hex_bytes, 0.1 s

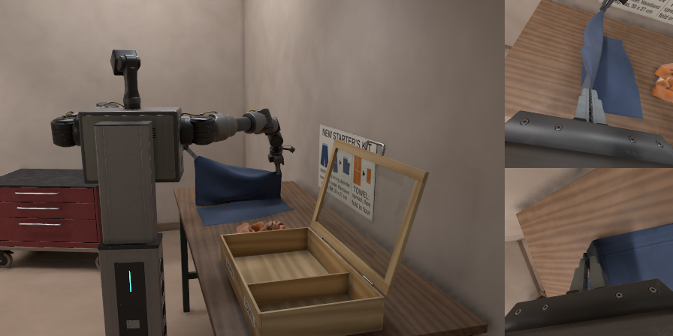R 136 550 2403, 9 92 37, 22 34 -91, 6. L -297 446 2305, 65 75 16, 24 0 -97, 3. Base. Camera 717, 0 22 98, 100 1 0

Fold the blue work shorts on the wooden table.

81381D7F3800800800EED7F7846801800800800FA8800800800
